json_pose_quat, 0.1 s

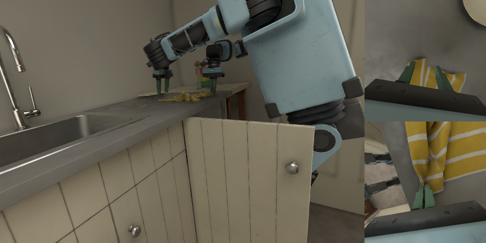R 358 -116 931, 5 18 -98, 100 -5 4, 2. L 587 30 963, 21 0 -98, -6 -100 -1, 50. Base. Camera -94 836 1064, 56 -78 -26, -83 -55 -12
{"right": {"position": [0.358, -0.116, 0.931], "rotation": [0.047, -0.720, -0.688, -0.078], "gripper": 0.002}, "left": {"position": [0.587, 0.030, 0.963], "rotation": [0.002, -0.994, 0.029, -0.104], "gripper": 0.050}, "base": [0.000, 0.000, 0.000]}

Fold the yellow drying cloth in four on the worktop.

{"right": {"rotation": [0.048, -0.720, -0.688, -0.078], "gripper": 0.000}, "left": {"position": [0.591, 0.037, 0.947], "rotation": [0.002, -0.997, 0.016, -0.080], "gripper": 0.048}}
